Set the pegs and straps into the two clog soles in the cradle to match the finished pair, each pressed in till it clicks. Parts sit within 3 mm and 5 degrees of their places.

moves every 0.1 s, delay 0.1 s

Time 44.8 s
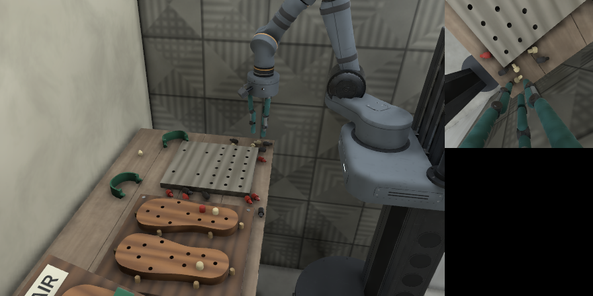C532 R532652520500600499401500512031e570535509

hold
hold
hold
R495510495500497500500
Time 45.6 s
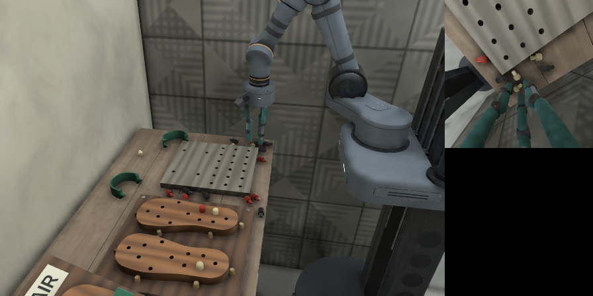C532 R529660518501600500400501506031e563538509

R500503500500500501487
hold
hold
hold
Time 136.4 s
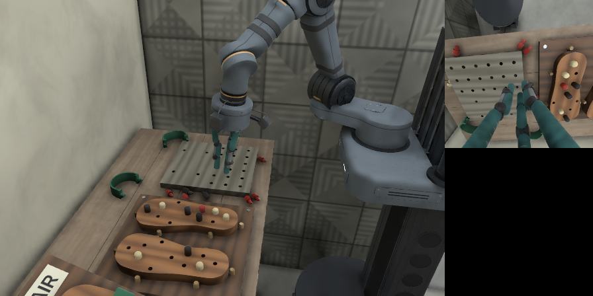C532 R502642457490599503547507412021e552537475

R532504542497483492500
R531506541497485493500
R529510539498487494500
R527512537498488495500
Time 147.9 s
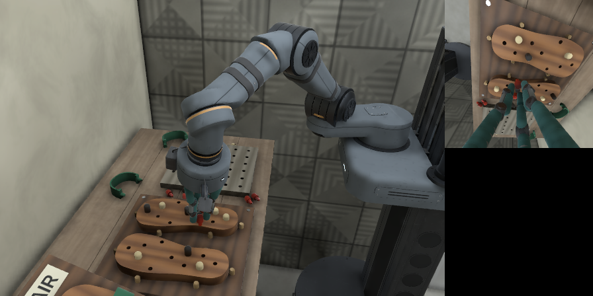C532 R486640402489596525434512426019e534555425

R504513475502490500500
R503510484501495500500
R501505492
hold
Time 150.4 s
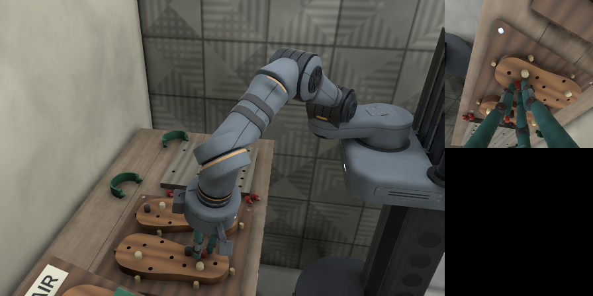C532 R488652389485596524448513415019e533564416

R500500501500500500509
hold
hold
R499498499
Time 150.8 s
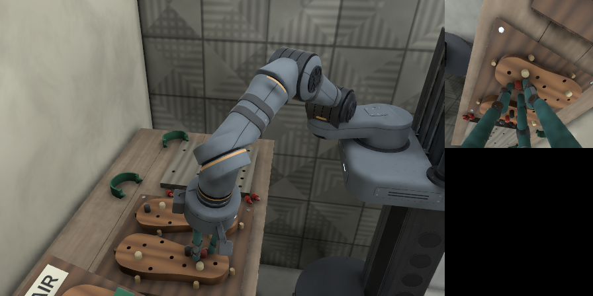C532 R488652390485596524448513416028e534563416

R499490500
R498481504499499500500
R492481519494495498500
R485487537489490495507
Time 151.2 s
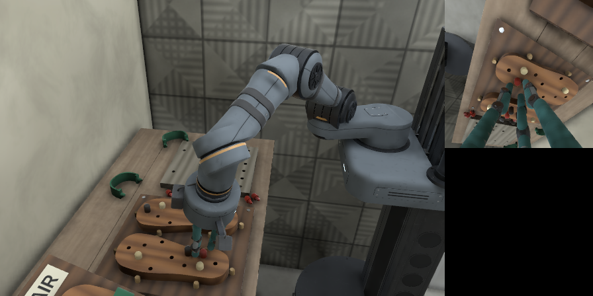C532 R487649389485596523448513415028e534561417

R479494551485486494500
R477498555482485494500
R477500555481484495500
R477500555482484496500
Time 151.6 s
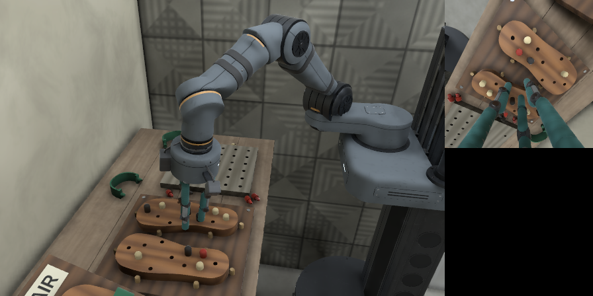C532 R480644409490599501466497406035e531553443

R476501556482485497500
R477503555482485498500
R478507552483486500500
R479511549485488501500
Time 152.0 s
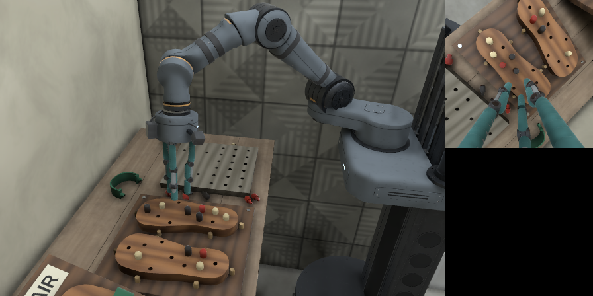C532 R470645433497596473487473405035e525554469

R481515544488491501500
R483517539491493501500
R487515529494495501500
R491512520496497501500
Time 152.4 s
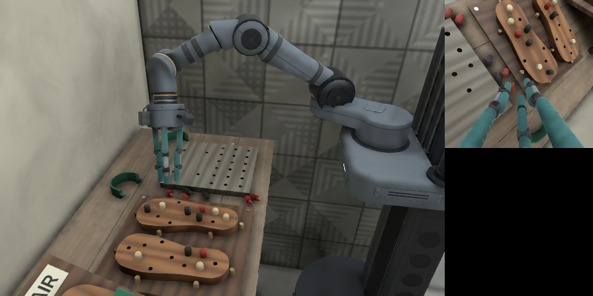C532 R462650453502589455501455411035e516565487

R496506509
R499502503
hold
hold
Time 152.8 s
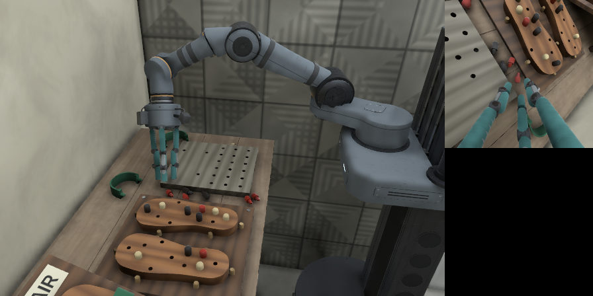C532 R459654458502588452504452413035e513570491

hold
R505502492500501500500
R509504484500503500500
R507508484
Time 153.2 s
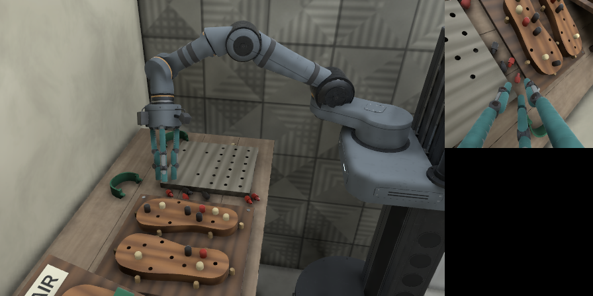C532 R460654458502588452504452412035e514569491

R502511490
R500514493
R500513493
R501507495
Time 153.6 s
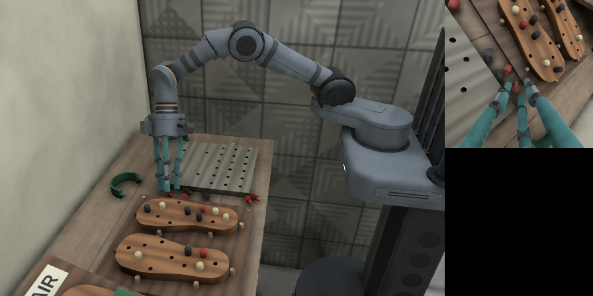C532 R462659452501588452501452412035e514569488

R500502498500500500482
hold
hold
hold
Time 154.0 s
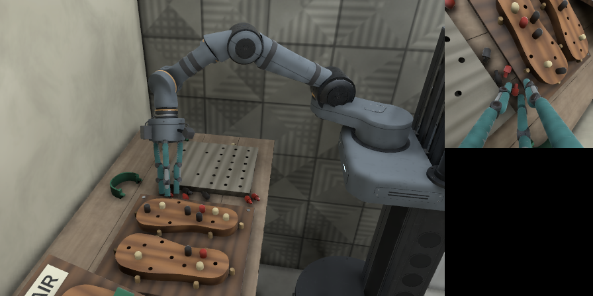C532 R462660450501588452501452412029e514570487

hold
hold
hold
hold
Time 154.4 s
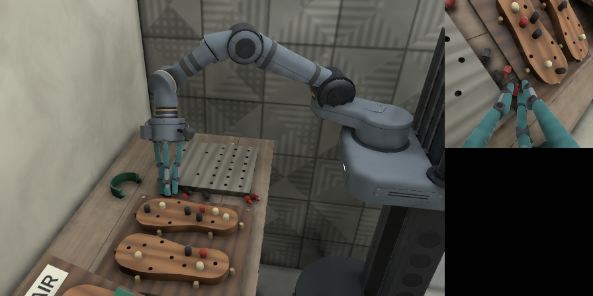C532 R462660450501588452502452412023e514570487

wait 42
R500498500
R500491500
R500484500
R500488500
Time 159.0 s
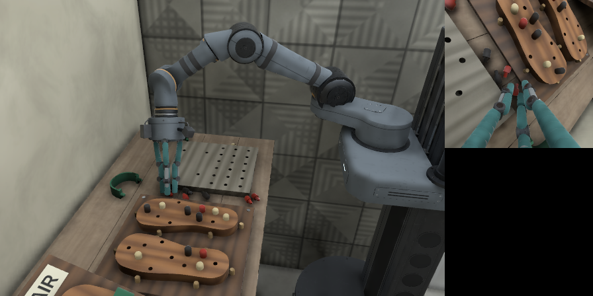C532 R462659450501588452501452412023e514569487

hold
R500500500
hold
hold
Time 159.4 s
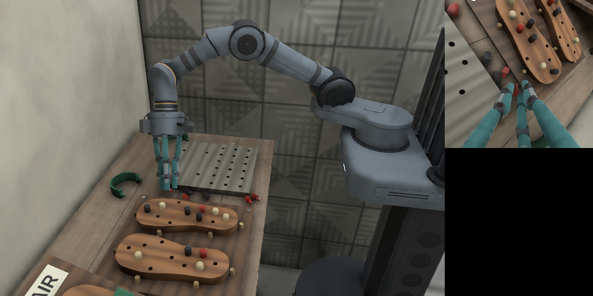C532 R462656450501588452501452412023e515567487

hold
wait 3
R509494510501507500500
R518489521501515500500
R528489531500522501500e542470525
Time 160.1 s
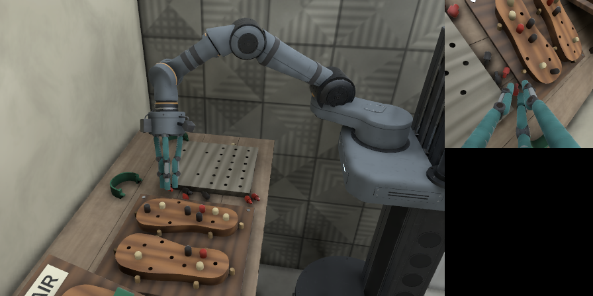C532 R463655452499588453498453412023e517565488

R532495534499524500500
R525505527499519500500
R514512515500510499500
R505511505500504498500
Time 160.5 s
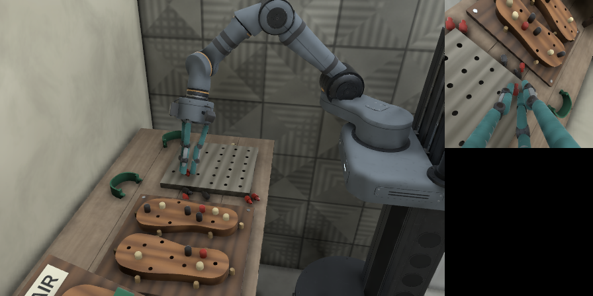C532 R474652464484588454473452417023e535553498

R501504501500501499512
hold
hold
hold
